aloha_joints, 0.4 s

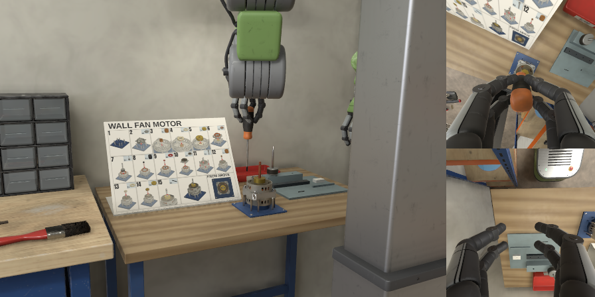R joints 29 -15 86 37 53 -138 -66, 458 -405 206, 0 0 -100, 0 100 0, 48, tips 19 -32 146, 18 32 147, -18 32 147, -18 -32 147. L joints -27 23 71 15 126 140 -97, 557 -42 285, -1 0 -100, 35 -94 0, 8, tips 19 13 146, 18 -11 146, -18 -11 146, -18 12 146. Torso joints 845. Base. Camera -519 538 423, 89 -41 -19, -42 -91 1
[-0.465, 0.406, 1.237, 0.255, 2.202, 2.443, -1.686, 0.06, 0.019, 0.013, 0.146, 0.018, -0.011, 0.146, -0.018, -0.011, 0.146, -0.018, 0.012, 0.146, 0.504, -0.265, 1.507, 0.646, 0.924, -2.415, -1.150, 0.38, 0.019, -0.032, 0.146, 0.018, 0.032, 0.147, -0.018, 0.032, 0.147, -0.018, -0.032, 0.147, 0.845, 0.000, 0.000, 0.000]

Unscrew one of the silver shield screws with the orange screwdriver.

[-0.498, 0.463, 1.175, 0.247, 2.229, 2.409, -1.944, 0.00, 0.018, 0.002, 0.141, 0.020, 0.007, 0.137, -0.016, 0.006, 0.138, -0.016, -0.009, 0.136, 0.503, -0.269, 1.519, 0.630, 0.913, -2.402, -1.160, 0.38, 0.019, -0.032, 0.146, 0.018, 0.032, 0.147, -0.018, 0.031, 0.147, -0.018, -0.032, 0.147, 0.845, 0.000, 0.000, 0.000]
